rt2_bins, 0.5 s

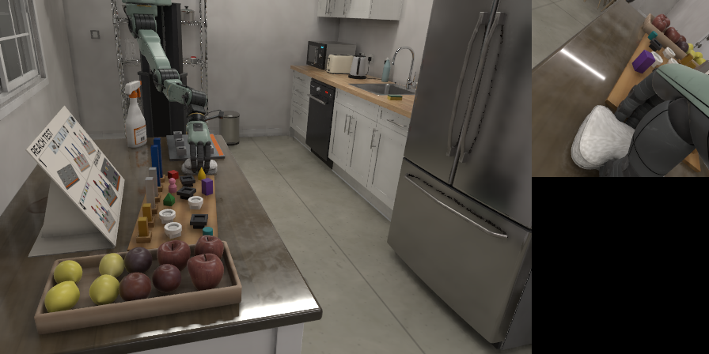R 730 523 938, 10 4 -99, 92 37 10, 51, tips 16 15 149, 27 85 151, 5 85 151, -16 92 146. Base. Camera 2004 959 1462, -91 -14 -39, -17 98 4

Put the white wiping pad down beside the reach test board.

0 137 87 128 128 128 128 177 128 128 128 128 128 128 128 128 128 128 128 128 128 128 129
